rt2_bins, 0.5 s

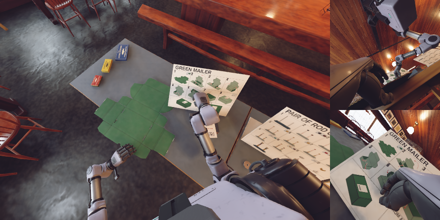R 419 -338 901, 26 -17 -95, 90 -31 30, 4, tips 15 37 124, 21 57 125, 5 57 126, -12 57 121, -30 58 109. L 308 151 803, 18 -93 -31, -6 30 -95, 35, tips 15 -22 124, 23 -71 125, 5 -72 125, -13 -72 122, -33 -72 109. Base. Head -25 68. Camera 211 -24 1552, 33 -16 -93, -42 -91 0

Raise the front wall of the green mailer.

0 132 125 120 128 128 128 243 128 128 128 128 128 128 128 128 128 128 128 128 128 128 128 128 128 128 128 128 128 204 128 124 128 128 134 128 128 134 128 128 134 128 129 134 128 128 128 128 128 128
